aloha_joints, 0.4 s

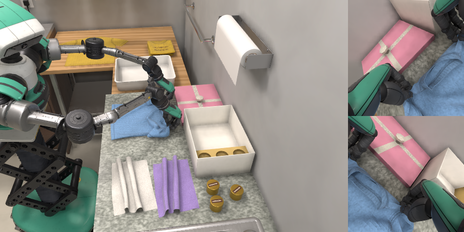R joints 88 23 -80 62 66 -66 30, 670 -98 32, -16 -2 -99, 97 19 -16, 0, tips 15 40 124, 21 51 126, 4 47 126, -12 47 122, -27 49 109. L joints 89 21 -82 61 67 -66 32, 666 85 29, -18 3 -98, -97 19 18, 0, tips 16 -36 125, 22 -49 125, 4 -47 125, -12 -47 122, -28 -49 109. Torso joints 232. Base. Camera 552 -1064 890, 11 76 -64, 99 -14 0
[1.549, 0.372, -1.438, 1.070, 1.170, -1.154, 0.551, 0.00, 0.016, -0.036, 0.125, 0.022, -0.049, 0.125, 0.004, -0.047, 0.125, -0.012, -0.047, 0.122, -0.028, -0.049, 0.109, 1.532, 0.400, -1.402, 1.080, 1.154, -1.152, 0.526, 0.00, 0.015, 0.040, 0.124, 0.021, 0.051, 0.126, 0.004, 0.047, 0.126, -0.012, 0.047, 0.122, -0.027, 0.049, 0.109, 0.232, 0.000, 0.000, 0.000]

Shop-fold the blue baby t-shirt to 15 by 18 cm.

[1.569, 0.224, -1.417, 0.798, 1.261, -1.261, 0.402, 0.00, 0.022, -0.083, 0.097, 0.018, -0.023, 0.111, 0.005, -0.034, 0.118, -0.012, -0.047, 0.122, -0.028, -0.048, 0.109, 1.560, 0.248, -1.384, 0.805, 1.244, -1.266, 0.381, 0.00, 0.021, 0.081, 0.098, 0.018, 0.026, 0.112, 0.006, 0.034, 0.118, -0.012, 0.048, 0.122, -0.027, 0.049, 0.109, 0.232, 0.000, 0.000, 0.000]
